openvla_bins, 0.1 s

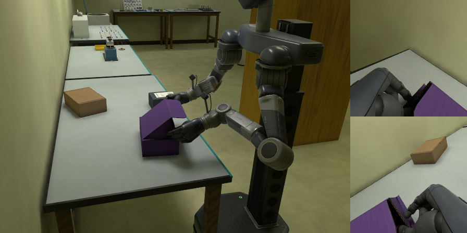R -48 -27 1436, -49 76 -43, -83 -25 51, 7, tips 15 31 124, 16 61 126, 6 45 63, -10 43 56, -22 42 50. L -19 68 1237, -79 26 55, 45 -36 82, 0, tips 15 -36 125, 16 -56 126, 6 -45 63, -10 -43 56, -22 -42 51. Base. Camera 677, 2 -91 -41

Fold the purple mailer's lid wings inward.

130 121 133 141 123 118 37 128 128 128 128 128 128 128 128 129 128 128 129 128 128 129 128 128 128 128 128 128 0 128 128 128 128 128 128 128 128 129 128 128 128 129 129 129 128 128 128
